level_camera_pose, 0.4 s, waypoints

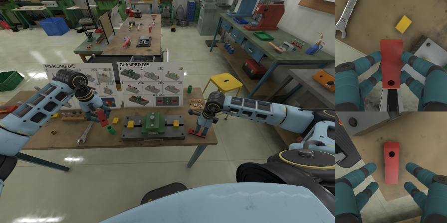R 183 554 311, -5 100 2, 34 0 94, 45, tips 19 -31 131, 19 31 131, -19 31 131, -19 -31 131. L -337 464 332, 0 100 0, 83 1 56, 26, tips 19 21 130, 19 -21 131, -19 -21 130, -19 21 130. Base. Camera 624, 0 79 61, 100 0 0
R546639328495600502534500594045t500500500i500500500m500500500r500500500 L416616333500600500583501556026t500500500i500500500m500500500r500500500 B500500500

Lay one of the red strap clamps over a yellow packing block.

R547639327499600500535500593046 L444620334500600499523501597011t500484495i500527487m500527488r500473488
